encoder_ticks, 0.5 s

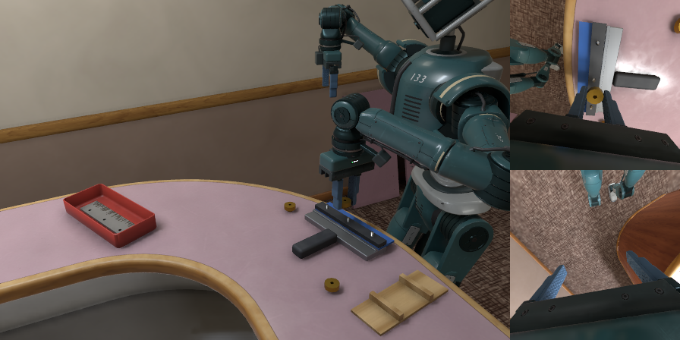R joints 128 52 -95 126 -56 97 -105, 304 -178 177, 0 0 -100, 0 100 0, 110. L joints 83 76 -68 119 -85 104 157, 370 342 77, 1 0 -100, 92 40 1, 28. Torso joints 473. Base. Camera 584 1175 590, -2 -89 -45, -100 5 -5
3505,2639,973,3485,1412,3147,859,110,2993,2915,1274,3401,1086,3229,3832,28,473,0,0,2048

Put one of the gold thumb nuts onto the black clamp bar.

3505,2640,973,3486,1412,3147,859,110,2980,2917,1268,3412,1082,3214,3873,23,473,0,0,2048
